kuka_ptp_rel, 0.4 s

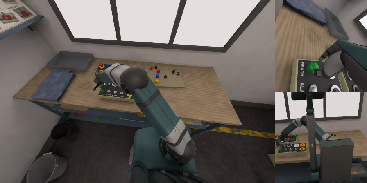R joints -52 45 84 14 0, 466 544 104, 0 0 -100, 62 79 0, 16, tips 15 25 124, 15 68 125, 6 43 74. Torso joints 607. Base. Camera 12 180 747, 57 5 -82, 9 -100 0

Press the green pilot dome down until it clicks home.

PTP_REL {A1 0.00, A2 0.23, A3 -0.05, A4 -0.17, A5 0.00}
GRIP(6.7)
SET_thumb({thumb_x 0.0, thumb_y 5.5, thumb_z 0.5})
SET_index({index_x 0.3, index_y -4.0, index_z 0.1})
